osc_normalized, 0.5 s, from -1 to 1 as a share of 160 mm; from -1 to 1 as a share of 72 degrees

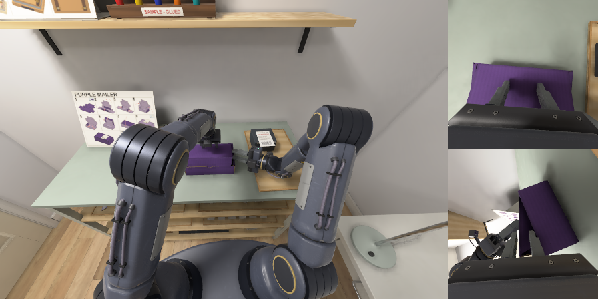R 501 -118 938, 55 82 -15, -29 2 -96, 24. L 565 -2 945, 34 -3 -94, -10 -100 0, 56. Base. Camera 51 -10 1470, 67 -8 -74, -12 -99 0

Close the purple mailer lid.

[0.031, -0.784, -0.039, -0.078, -0.058, 0.119, 0.57, -0.015, 0.002, -0.061, 0.000, 0.000, 0.000, -0.02, 0.000, 0.000, 0.000]
